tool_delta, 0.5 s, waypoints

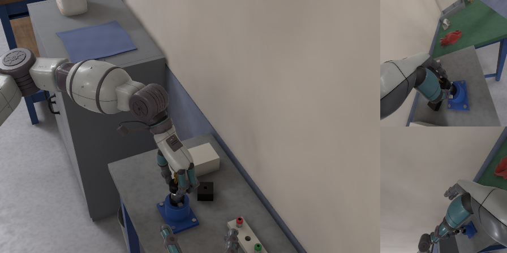R 19 762 541, -11 -17 98, 92 36 16, 119, tips 21 -14 152, 30 130 154, 6 130 155. L -41 981 871, 0 100 0, -73 0 68, 32, tips 21 -31 153, 34 -84 155, 8 -84 154. Base. Camera 1123, 0 66 75, 100 0 0

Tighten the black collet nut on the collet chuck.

R500500500t500500500i500500500 L501500500499501531485t501482495i498510497m500509497
